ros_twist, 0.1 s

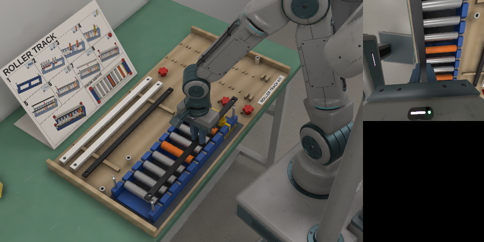R 361 164 962, -1 0 -100, 98 20 -2, 15. Base. Camera -303 790 2088, 50 -42 -76, -68 -73 -4

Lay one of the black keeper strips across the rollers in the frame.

twist: {linear: {x: -0.010, y: -0.003, z: 0.000}, angular: {x: 0.00, y: 0.00, z: 0.00}}
gripper: {position: 0.000}
cmd_vel: {linear: {x: 0.000, y: 0.000}, angular: {z: 0.00}}
